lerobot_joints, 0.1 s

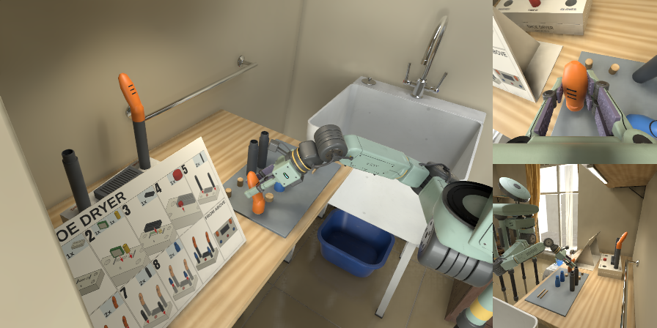R joints 78 71 -75 136 -109 71 32, 696 18 887, 59 39 -71, 43 -89 -13, 34. Torso joints 608. Base. Camera 269 591 1514, 50 -62 -61, -75 -66 6
{"j1.pos": 77.7, "j2.pos": 71.4, "j3.pos": -75.2, "j4.pos": 135.7, "j5.pos": -108.8, "j6.pos": 71.2, "j7.pos": 31.6, "grip.pos": 28, "t1.pos": 608.3, "forward.pos": 0.0, "left.pos": 0.0, "turn_left.pos": 0.0}

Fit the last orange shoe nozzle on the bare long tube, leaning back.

{"j1.pos": 75.0, "j2.pos": 74.9, "j3.pos": -70.0, "j4.pos": 133.5, "j5.pos": -104.2, "j6.pos": 72.9, "j7.pos": 32.5, "grip.pos": 1, "t1.pos": 608.4, "forward.pos": 0.1, "left.pos": -0.1, "turn_left.pos": 0.0}
